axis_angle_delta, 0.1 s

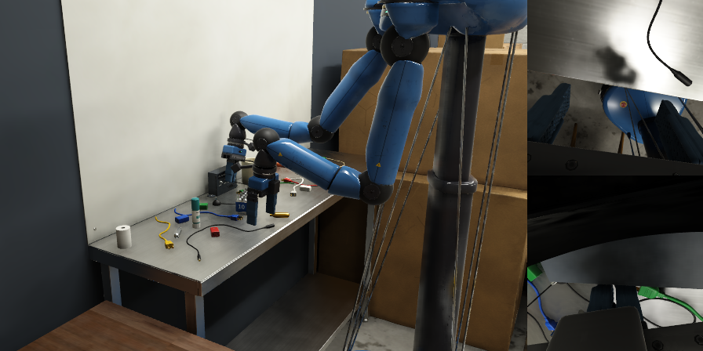R 607 -303 59, 14 30 -95, -40 -86 -33, 8. L 437 120 81, 7 -3 -100, -42 -91 0, 94. Base. Camera 277 1482 606, 11 -95 -28, -99 -11 0

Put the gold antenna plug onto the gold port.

right position: 0.2 0.2 -0.1; rotation: -0.90 0.43 -0.02 16.3; gripper: 0.0
left position: 0.1 0.0 0.0
base: 0.0 0.0 0.0
